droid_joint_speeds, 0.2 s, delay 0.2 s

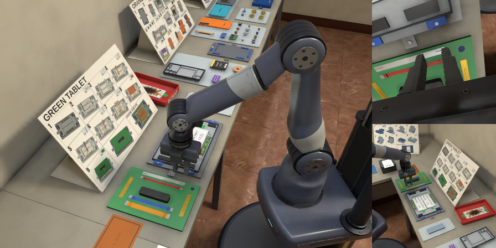R joints 9 22 100 0 59 111, 433 -61 840, 0 -1 -100, -86 51 0, 25. Torso joints 359. Camera 540 626 1673, -13 -72 -68, -98 18 0

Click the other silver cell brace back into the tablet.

[0.01, 0.00, 0.00, 0.02, 0.00, 0.00, 0.78, 0.000]
